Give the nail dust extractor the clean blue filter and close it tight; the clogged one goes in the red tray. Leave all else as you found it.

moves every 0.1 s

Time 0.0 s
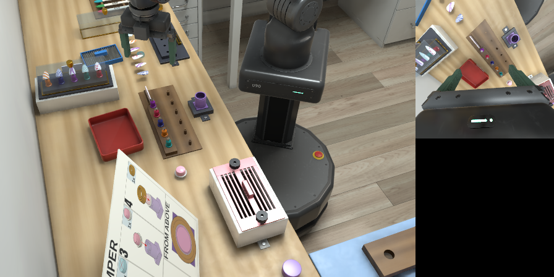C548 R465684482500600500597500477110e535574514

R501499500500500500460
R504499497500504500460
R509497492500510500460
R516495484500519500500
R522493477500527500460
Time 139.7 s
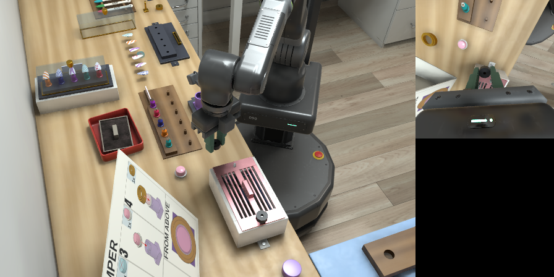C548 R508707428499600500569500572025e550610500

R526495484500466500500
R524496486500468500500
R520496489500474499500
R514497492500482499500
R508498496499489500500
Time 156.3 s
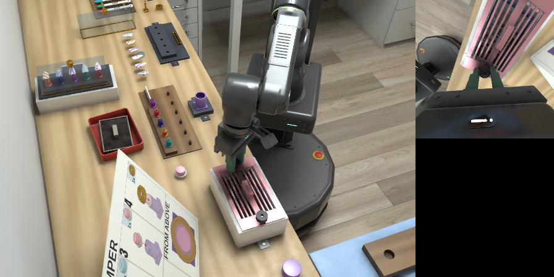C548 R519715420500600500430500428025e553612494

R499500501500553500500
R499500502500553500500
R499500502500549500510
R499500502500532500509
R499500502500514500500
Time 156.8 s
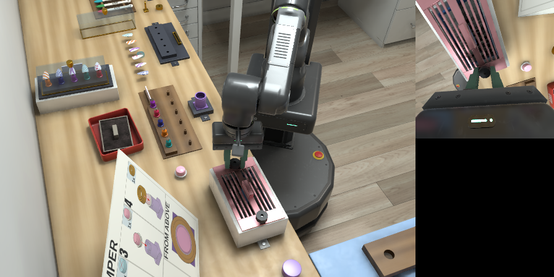C548 R518715420500600500400500498034e553612494

R499500502500506500500
R501499501500500500500
R501499501500479500500
R501499501500458500500
R500500501500448500500
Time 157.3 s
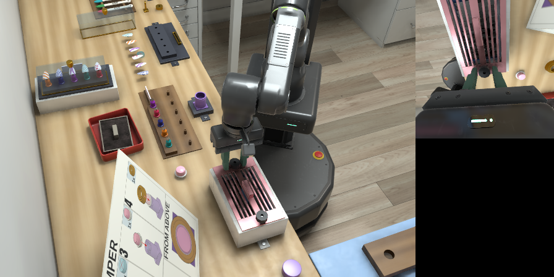C548 R518715421500600500408500461034e553612494

R500500501500446500500
R500499501500446500500
R500499501500446500500
R501499501500446500500
R501499501500446500500
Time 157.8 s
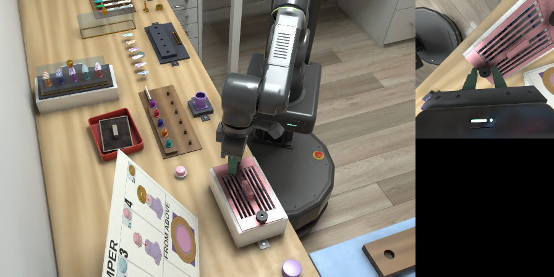C548 R518716421500600500484500401034e553612494

R500499501500446500500
R500500501500446500500
R500500500500446500500
R501499500500447500500
R500499501500447500500
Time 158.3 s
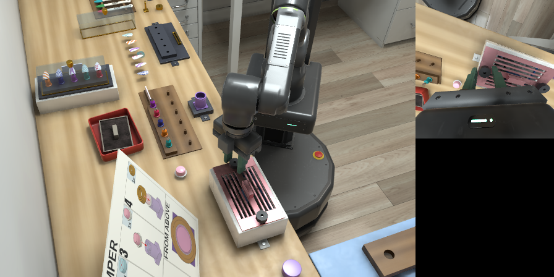C548 R518716420500600500575500434034e553612494

R500499501500446500500
R500499501500446500500
R501499501500446500500
R501500501500446500500
R500500501500446500500
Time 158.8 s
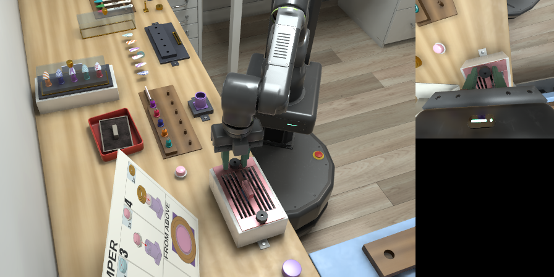C548 R518716420500600500596500529034e553612494

R500499501500446500500
R500499501500446500500
R500499501500446500500
R500499501500446500500
R500499501500446500500
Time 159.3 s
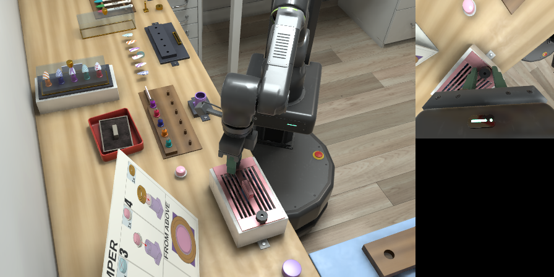C548 R518716421501600501526499597034e553612494

R501499501500446500500
R501500501500446500500
R500500501499450500478
R500499501499471500500
R500499501500492500500
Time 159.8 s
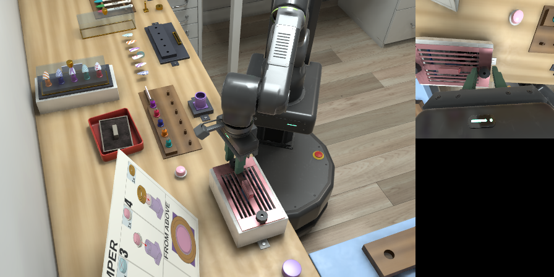C548 R518715421500600500452500588034e553612494

hold
hold
hold
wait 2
R500499501500523500500
R500499501500545500500
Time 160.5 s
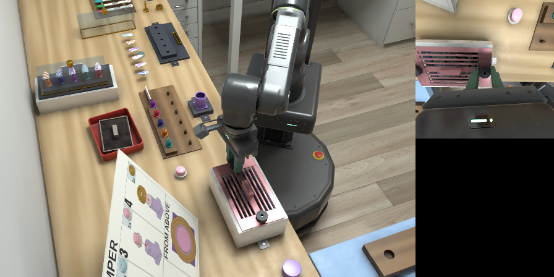C548 R518716420500600500464500593025e553612494

R500499501500552500500
R500499501500552500500
R500499501500553500500
R500499501500553500500
R500499501501553500500
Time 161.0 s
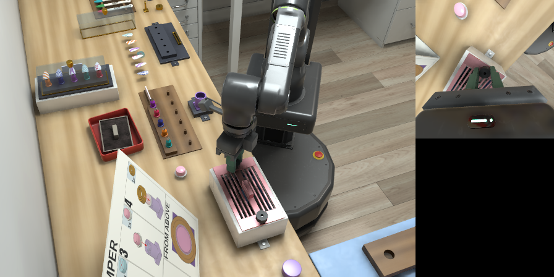C548 R518716421500600500558500581025e553612494

R500499501501553500500
R500499501500553500500
R500499500500553500500
R500499500500553500500
R500499500500553500500
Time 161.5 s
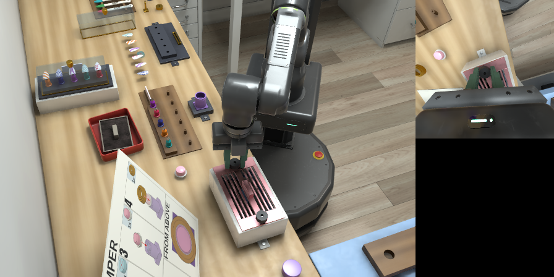C548 R519716421500600500600500496025e553612494

R500499500500553500500
R499499500500553501500
R499500500500553501500
R499500500500553501500
R499500501500553501500
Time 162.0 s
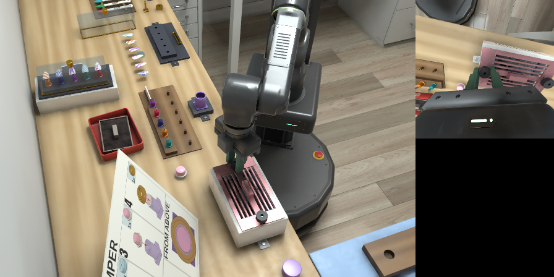C548 R519716420501600500551500414025e553612494

R499500501500553501500
R499500501500553501500
R499500501500553501500
R499500501500549501500
R499500501500544500500
